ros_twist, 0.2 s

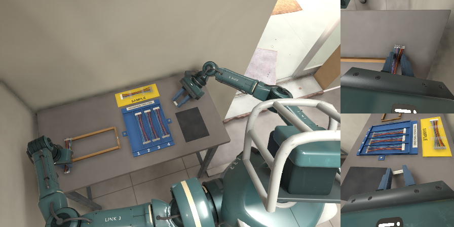R 528 86 826, -22 79 -58, 96 27 0, 29. L 383 603 820, -2 -4 -100, 21 98 -5, 21. Base. Camera -10 293 1812, 44 -14 -89, -30 -95 1

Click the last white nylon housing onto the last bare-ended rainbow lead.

right_twist: {linear: {x: -0.001, y: -0.004, z: 0.153}, angular: {x: 0.00, y: 0.00, z: 0.00}}
right_gripper: {position: 0.000}
left_twist: {linear: {x: 0.002, y: -0.010, z: 0.152}, angular: {x: 0.00, y: 0.00, z: -0.05}}
left_gripper: {position: 0.000}
cmd_vel: {linear: {x: 0.000, y: 0.000}, angular: {z: 0.00}}
